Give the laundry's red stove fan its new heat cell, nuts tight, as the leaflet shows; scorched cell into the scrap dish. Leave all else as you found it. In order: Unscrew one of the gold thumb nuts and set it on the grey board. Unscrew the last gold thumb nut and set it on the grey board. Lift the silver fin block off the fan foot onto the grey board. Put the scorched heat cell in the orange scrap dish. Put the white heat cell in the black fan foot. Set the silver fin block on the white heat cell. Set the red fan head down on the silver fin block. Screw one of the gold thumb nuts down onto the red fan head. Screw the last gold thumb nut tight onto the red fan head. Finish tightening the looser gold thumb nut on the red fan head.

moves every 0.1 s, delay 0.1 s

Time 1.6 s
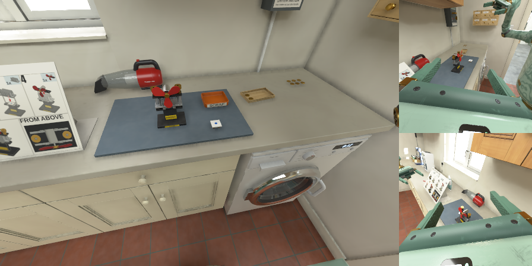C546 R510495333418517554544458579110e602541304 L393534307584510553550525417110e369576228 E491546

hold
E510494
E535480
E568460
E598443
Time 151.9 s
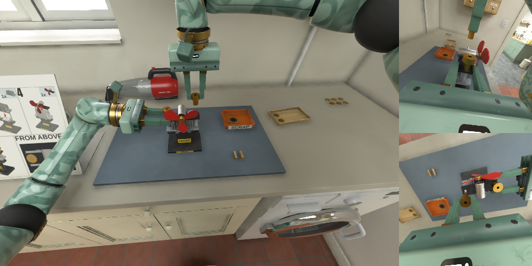C546 R495558344500600500400500492024e557505306 L475575343599514509509500400031e400591272 E495546

R500505499
R500505499
R500505499
R500505499
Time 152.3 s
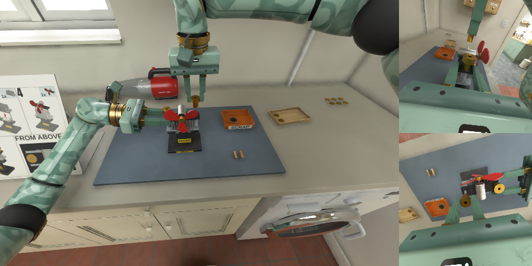C546 R495560344500600500400500492024e557506306 L475575343599514509509500400031e400591272 E495546

R501505499
R501505499
R500505499
R500505499
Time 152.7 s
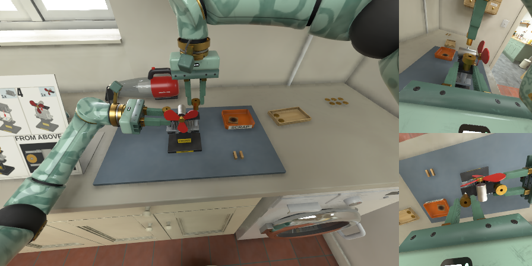C546 R495563344500600500400500492024e558507307 L475575343599514509509500400031e400591272 E495546

R500505499
R500505500
R500505500
R500505499
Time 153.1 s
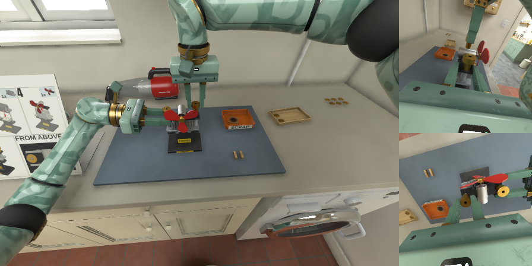C546 R495565344500600500400500492024e558508308 L475575343599514509509500400031e400591272 E495546

R500505499
R500504499
R501502499
hold
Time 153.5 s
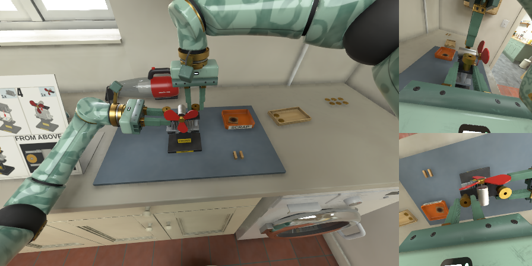C546 R495567344500600500400500492024e558509308 L475575343599514509509500400031e400591272 E495546

hold
R500500499500507500500
R500500499500517500500
R500500499500534500500
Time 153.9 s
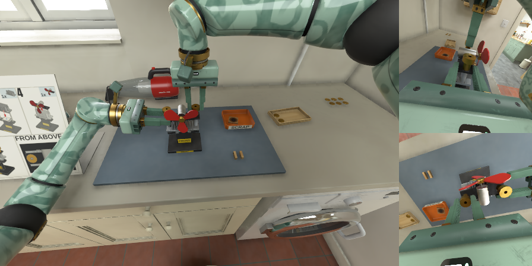C546 R495567344500600500400500499024e558510308 L475575343599514509509500400031e400591272 E495546

R500500499500551500500
R500500499501559500500
R500500499501561500500
R500500499501561500500
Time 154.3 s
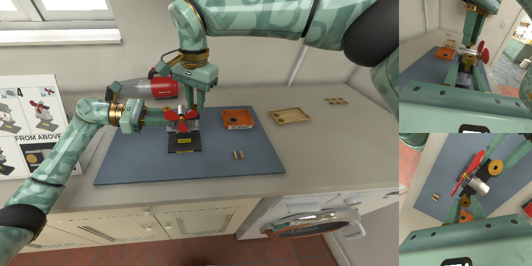C546 R495567344500600500425500566024e558510308 L475575343599514509509500400031e400591272 E495546

R500500499501562500500
R501500499501561501500
R500500499501561501500
R500500499501561500500
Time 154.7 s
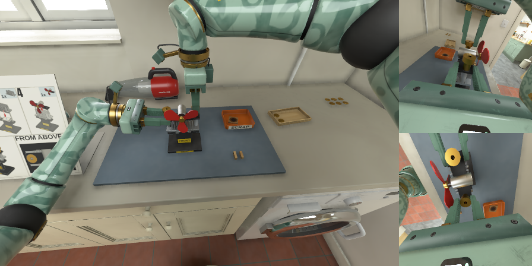C546 R495567344500600500505500600024e558511309 L475575343599514509509500400031e400591272 E495546

R500500499501562500500
R500500499501562500500
R500500499501561500500
R500500499501561500500
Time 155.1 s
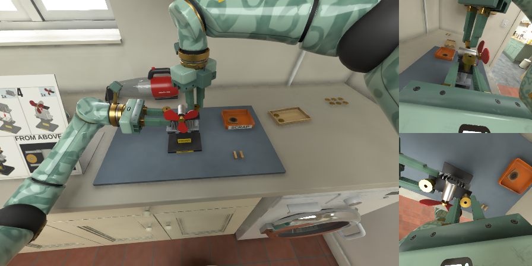C546 R495567344500600500581500558024e559513309 L475575343599514509509500400031e400591272 E495546

R500500499501562500500e501508503
R500500499501562500500
R500500499500561500500
R500500499500561500500
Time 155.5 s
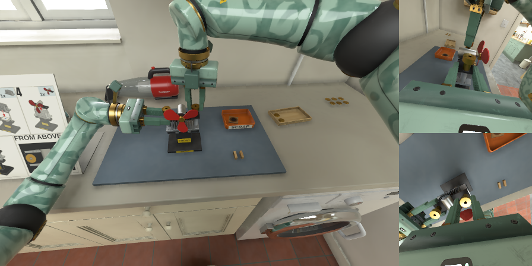C546 R495567343500600500596500473024e559515310 L475574342599514509509500400031e400591272 E495546

R500500499500561500500
R500500499500561500500
R500500499500561500500
R500500499501562500500
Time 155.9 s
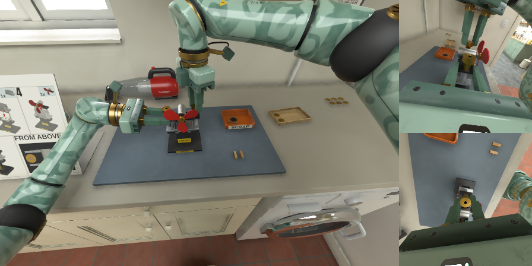C546 R495567344500600500539500408024e559517311 L475574343599514509509500400031e400591272 E495546

R500500499501561500500
R500500499501562500500
R500500499501557500510
R500500499500530500507
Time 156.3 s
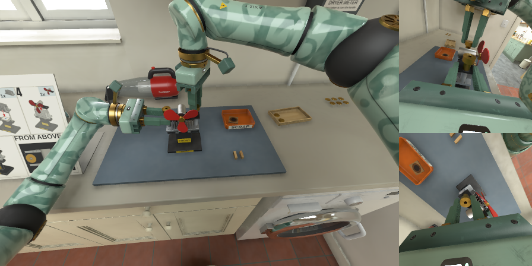C546 R495567343500600500453500412024e559520311 L475574343599514509509500400031e400591272 E495546

R500500499500497500500
R500500500500468500500
R500499500500449500500
R500499499500440500500
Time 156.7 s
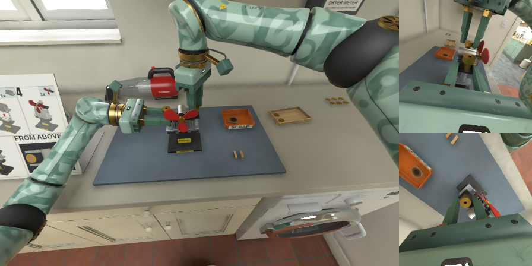C546 R495567344500600500466500406031e559520312 L475574343599514509509500400031e400591272 E495546

R500499499500439500500
R500499499500439500500
R500499499500438500500
R501499499500439500500
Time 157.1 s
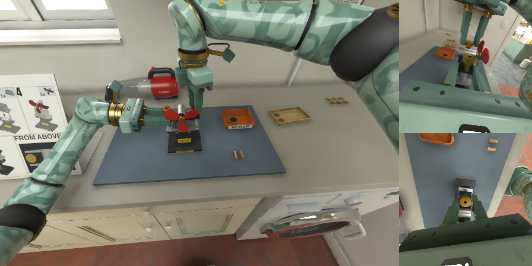C546 R495567343500600500552500414031e559517311 L475574343599514509509500400031e400591272 E495546

R501499500499439500500
R500499500499439500500
R500499499500439500500
R500500499500438500500
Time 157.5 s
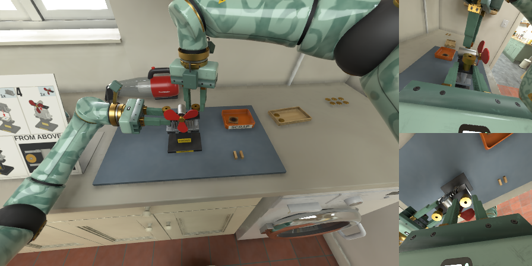C546 R495567343500600500599500487031e559514310 L475574343599514509509500400031e400591272 E495546

R500499499500439500500
R500499500500438500500
R501499499500438500500
R501499499499439500500
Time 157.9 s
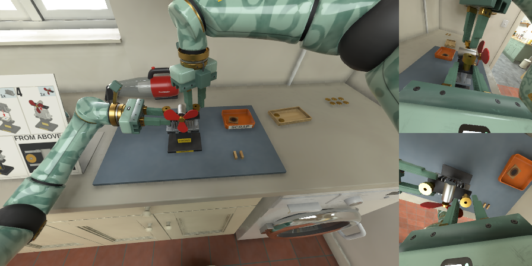C546 R495567344500600500572500569031e559512309 L475574343599514509509500400031e400591272 E495546

R500499499499439500500
R500500500500439500500
R500500500500438500500
R501499499499439500500
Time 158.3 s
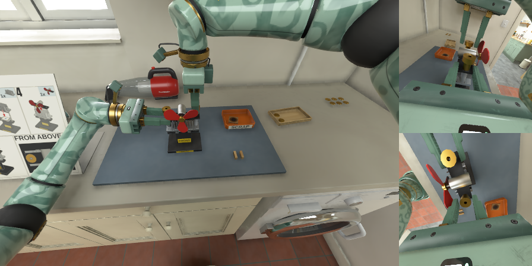C546 R495567344500600500491500600031e558511309 L475574343599514509509500400031e400591272 E495546

R500499499499439500500
R500499499500439500500
R500499499500438500500
R500499499500439500500
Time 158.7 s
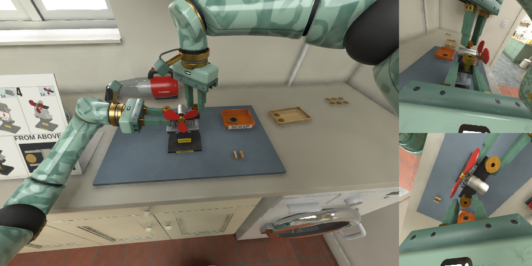C546 R495567343500600500417500556031e558509308 L475574343599514509509500400031e400591272 E495546

R500500499500444500469
hold
R500499500500502500500
R500499500500532500500
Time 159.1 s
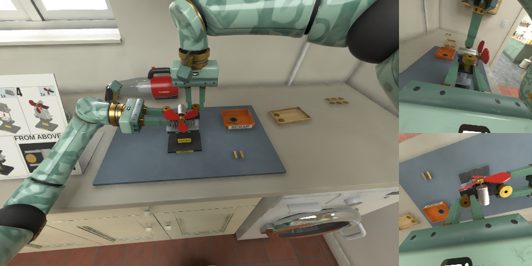C546 R495567343500600501400500499023e558509308 L475574343599514509509500400031e400591272 E495546

R500500500500551500500
R501500499500560500500e502505502
R501499499500561500500
R501499499500562500500
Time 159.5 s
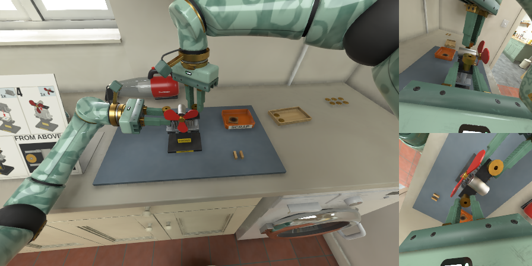C546 R495567343500600500425500567023e558510308 L475574343599514509509500400031e400591272 E495546

R500499499501561500500
R500500499501561500500
R500500499500561500500
R500500499501562500500
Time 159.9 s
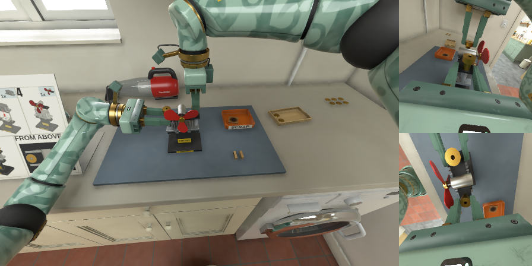C546 R495568344500600500505500600023e558511309 L475574343599514509509500400031e400591272 E495546

R500500499501562500500
R501499499501561500500
R500499499501561500500
R500499499501561500500
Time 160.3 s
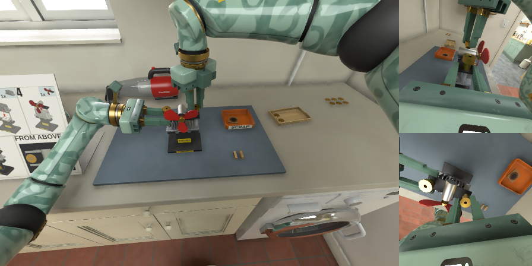C546 R495568344500600500581500559023e559512309 L475574343599514509509500400031e400591272 E495546

R500499499501562500500
R500499499501561500500e501508503
R500499499501561500500
R500499499501561500500
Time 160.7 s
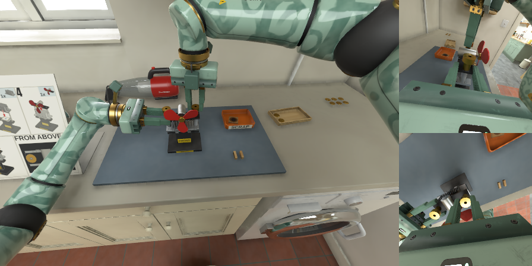C546 R495567344500600500596500473023e559515310 L475574343599514509509500400031e400591272 E495546

R500499499500562500500
R500499499500562500500
R500499499501561500500
R500499499501561500500
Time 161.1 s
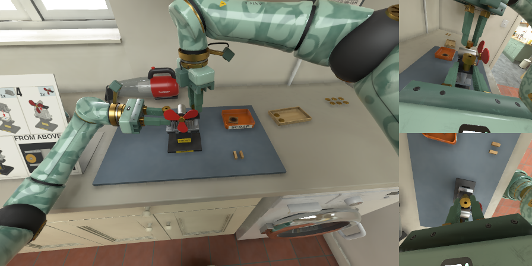C546 R495567343500600500539500408023e559517311 L475574343599514509509500400031e400591272 E495546

R500499499501561500500
R500499499501562501500
R500499499501557501500
R500499499501537500500
